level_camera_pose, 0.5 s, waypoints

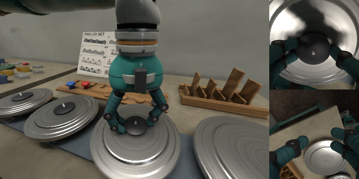R 470 -48 -46, 0 100 0, -64 0 -77, 33, tips 0 -17 145, 12 33 146, -12 33 146. L 3 169 154, 0 100 0, 99 0 12, 47, tips 0 32 146, 12 -31 146, -12 -32 146. Base. Head 19 29. Camera 233, 0 49 87, 100 0 0
R618488238500600500436500423033t500500500i500500500m500500500 L501542288500600500599500512047t500500500i500500500m500500500 B500500500 E500500

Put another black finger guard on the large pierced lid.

Ri500501500 L501542288500600500599500512057t500505500i500495500m500495500 E499500
